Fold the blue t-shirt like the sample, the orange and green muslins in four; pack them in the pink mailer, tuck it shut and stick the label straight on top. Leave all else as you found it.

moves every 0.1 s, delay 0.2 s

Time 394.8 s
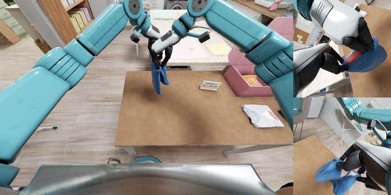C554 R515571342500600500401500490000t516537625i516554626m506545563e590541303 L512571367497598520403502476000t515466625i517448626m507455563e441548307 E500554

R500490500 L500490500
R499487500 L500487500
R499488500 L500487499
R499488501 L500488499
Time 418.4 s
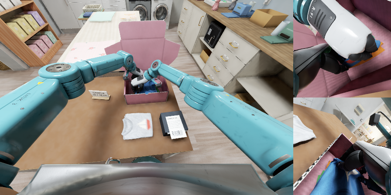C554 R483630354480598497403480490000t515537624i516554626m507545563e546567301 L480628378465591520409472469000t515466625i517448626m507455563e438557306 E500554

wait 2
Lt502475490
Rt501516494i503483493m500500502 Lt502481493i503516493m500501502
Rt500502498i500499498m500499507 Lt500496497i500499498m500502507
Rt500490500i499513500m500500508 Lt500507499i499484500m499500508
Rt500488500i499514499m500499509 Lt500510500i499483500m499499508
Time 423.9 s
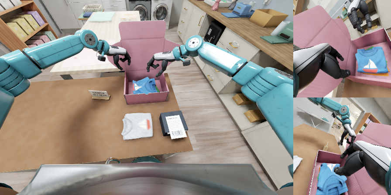C554 R512590358458589485416468544024t515520624i515574625m507543574e595557298 L467592373518598506429517431025t515481624i515426625m506456575e400547295 E500554

R533491512493512507500 L481491496496489489500e481498486
R534492513493512507500 L480492496496489488500
R534491514493513507500 L479492496496489488500
R532492514492513507500 L478492497496488488500
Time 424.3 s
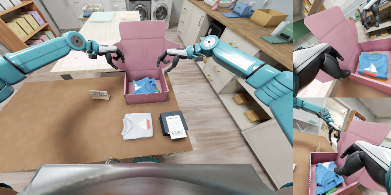C554 R526586363446583485429465561024t515520624i515574625m507543574e602557294 L460588372533594505445523420025t515481624i515426625m506456575e391547289 E500554

R532493515493513507500 L479492498496488488500
R531493515493512507500 L479492499496489488500
R529493516493512507500 L480493500496489488500
R527494516493512507500e505496497 L481494500496489488500
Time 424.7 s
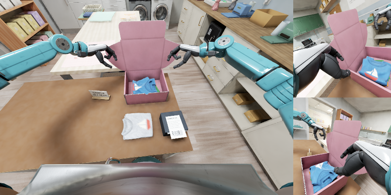C554 R541582370434574488448466578024t515520624i515574625m507543574e606557290 L450583371550586507466527410025t515481624i515426625m506456575e384549282 E500554

R525494516493513507500 L482494501496489488500
R523494516493513507500 L483495503496488488500
R520496516493512507500 L485495505496488489500
R517497516493512506500 L486496505496489489500
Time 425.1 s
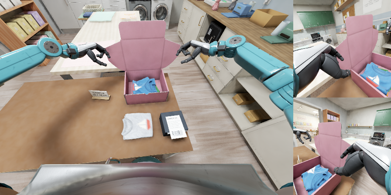C554 R550579376426567493464470588024t515520624i515574625m507543574e608556290 L444581371562578511484526405025t515481624i515426625m506456575e380549276 E500554

R514497516493512506500 L487496506496490489500
R511497515494511506500 L489497507496490489500
R508498514494511506500 L491497509497490490500e499496499
R506498514494511506500 L492498510497490490500
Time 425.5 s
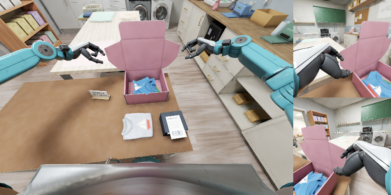C554 R557577384419559500483477596024t515520624i515574625m507543574e608556290 L438578374572568517503521402025t515481624i515426625m506456575e379550274 E500554

R505498513494511506500 L493498510497490490500
R504499513494510505500 L494499509497491491500
R503499513495509505500 L495498509497491492500
R502499512495509505500 L496499510497492492500
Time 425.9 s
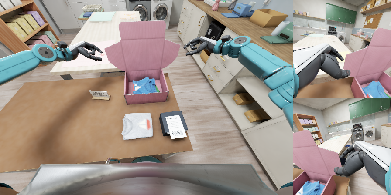C554 R559576390414551508501486599024t515520624i515574625m507543574e607555291 L435577378578556526522514403025t515481624i515426625m506456575e379549275 E500554

R501500511495509505500 L496499510497492492500
R500500510496508504500 L496499509497492492500
R500500509496507504500 L497499508498493493500
R500499509496507504500 L498499508498494494500
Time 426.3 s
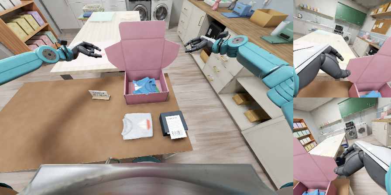C554 R560576395413546515513493599024t515520624i515574625m507543574e605555292 L433577382581549532533507406025t515481624i515426625m506456575e380547276 E500554

R500499508497507503500 L498499507498494495500
R500500507497506502500 L498499506499495496500
R500500504 L499499504499497497500
hold
